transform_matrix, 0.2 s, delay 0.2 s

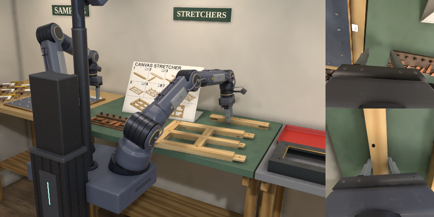R 672 -354 19, 1 -18 -98, -100 -6 0, 45. L 402 339 89, 0 0 -100, 12 -99 0, 61. Base. Camera -885 -812 560, 84 46 -30, 49 -87 2
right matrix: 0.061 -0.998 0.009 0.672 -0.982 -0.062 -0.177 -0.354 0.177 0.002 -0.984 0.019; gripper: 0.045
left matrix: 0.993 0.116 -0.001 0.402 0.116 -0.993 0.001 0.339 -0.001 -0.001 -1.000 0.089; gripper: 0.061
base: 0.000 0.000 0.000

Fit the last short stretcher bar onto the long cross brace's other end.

right matrix: 0.074 -0.997 0.010 0.670 -0.981 -0.075 -0.177 -0.356 0.177 0.003 -0.984 0.036; gripper: 0.035
